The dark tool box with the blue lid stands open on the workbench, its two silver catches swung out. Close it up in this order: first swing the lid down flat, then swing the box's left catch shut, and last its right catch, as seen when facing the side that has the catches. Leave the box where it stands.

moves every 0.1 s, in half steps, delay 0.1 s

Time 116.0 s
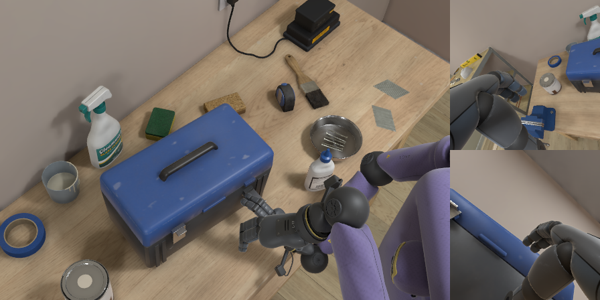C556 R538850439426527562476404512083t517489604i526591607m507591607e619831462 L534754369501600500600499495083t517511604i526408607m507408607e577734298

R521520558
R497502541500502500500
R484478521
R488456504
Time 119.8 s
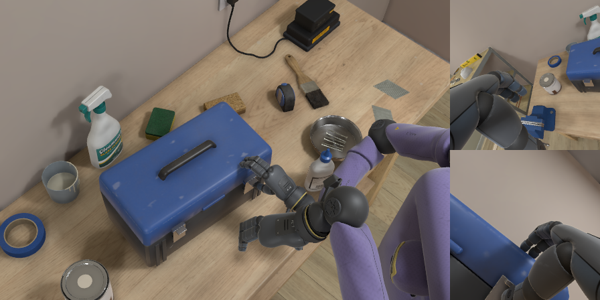C556 R535835458432544558465410528059t518502606i526577607m507577607e625821481 L534754370501600500600499495083t517511604i526408607m507408607e577734298

R514496489522500524500t500498500i500503500m500503500e493506488
R514498486524500527500t500496500i500506500m500506500
R516500485524500527500t500491499i500513500m500513500
R517502483523498525500t499490498i500513500m500513500
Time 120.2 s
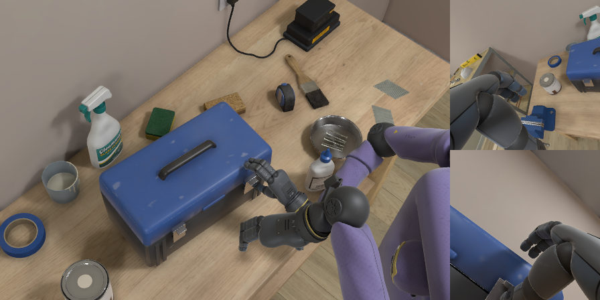C556 R537834457427525563480403515064t518499606i526579607m507579607e624823478 L534754369501600500600499495083t517511604i526408607m507408607e577733298

R521502478516498520500
R525500470508500509500e511520481
R531492465e525526483
R538482461e531526485
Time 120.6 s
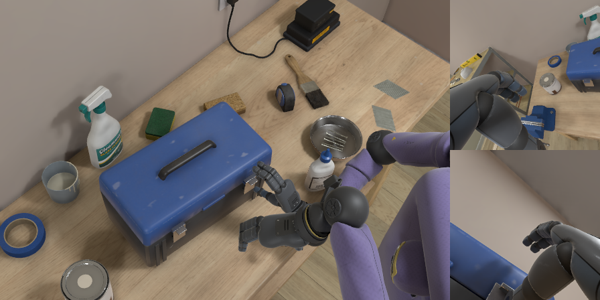C556 R541834452424507565494400504083t517490604i526591607m507591607e624826475 L534754369501600500600499495083t517511604i526408607m507408607e577734298

R542468469e527514499
R543450480e529506510
R542440492e531500516
R539438497
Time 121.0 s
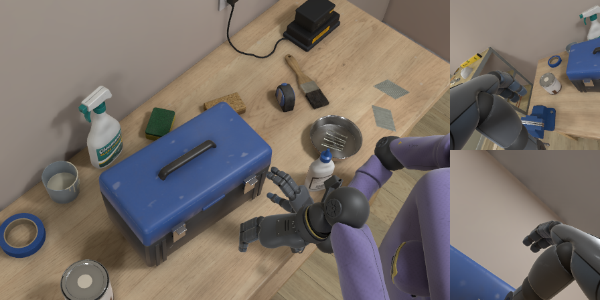C556 R549828446424507565494400504083t517489604i526592607m507592607e631830474 L534754369501600500600499495083t517511604i526408607m507408607e577734298

R532448498
R522462498
R512478498
R507490499
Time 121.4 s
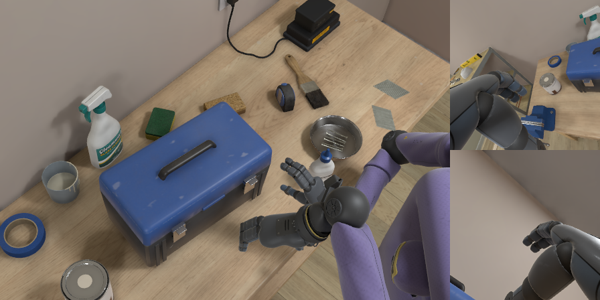C556 R556817446424507565494400504083t517489604i526592607m507592607e635828478 L534754369501600500600499495083t517511604i526408607m507408607e577734298

hold
hold
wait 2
R500498497
R499498496
